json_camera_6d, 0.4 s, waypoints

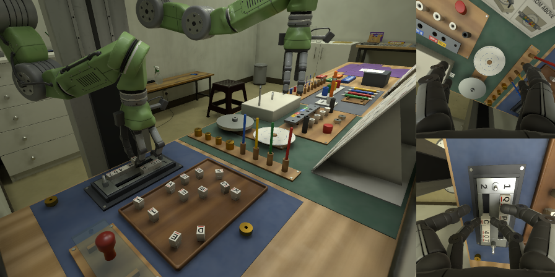R -179 41 629, -5 85 52, 72 39 -57, 46, tips 18 -31 131, 18 31 130, -18 15 149, -18 -16 149. L 246 -166 698, 3 89 46, -25 45 -86, 126, tips 18 74 147, 18 -74 147, -18 -74 147, -18 74 147. Base. Camera 1172, -3 -89 -45
{"right": {"position": [-0.179, 0.041, 0.629], "rotation": [0.688, -0.346, 0.637, 0.724, 0.388, -0.571], "gripper": 0.046, "thumb": [0.018, -0.031, 0.131], "index": [0.018, 0.031, 0.130], "middle": [-0.018, 0.015, 0.149], "ring": [-0.018, -0.016, 0.149]}, "left": {"position": [0.246, -0.166, 0.698], "rotation": [0.967, 0.090, -0.240, -0.255, 0.447, -0.857], "gripper": 0.126, "thumb": [0.018, 0.074, 0.147], "index": [0.018, -0.074, 0.147], "middle": [-0.018, -0.074, 0.147], "ring": [-0.018, 0.074, 0.147]}, "base": [0.000, 0.000, 0.000]}

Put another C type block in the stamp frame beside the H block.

{"right": {"position": [-0.178, 0.046, 0.630], "rotation": [0.688, -0.346, 0.638, 0.724, 0.388, -0.570], "gripper": 0.046, "thumb": [0.018, -0.032, 0.131], "index": [0.018, 0.031, 0.130], "middle": [-0.018, 0.009, 0.147], "ring": [-0.018, -0.010, 0.147]}, "left": {"position": [0.246, -0.165, 0.699], "rotation": [0.965, 0.090, -0.247, -0.261, 0.443, -0.857], "gripper": 0.126, "thumb": [0.018, 0.074, 0.147], "index": [0.018, -0.074, 0.147], "middle": [-0.018, -0.074, 0.147], "ring": [-0.018, 0.074, 0.147]}, "base": [0.000, 0.000, 0.000]}
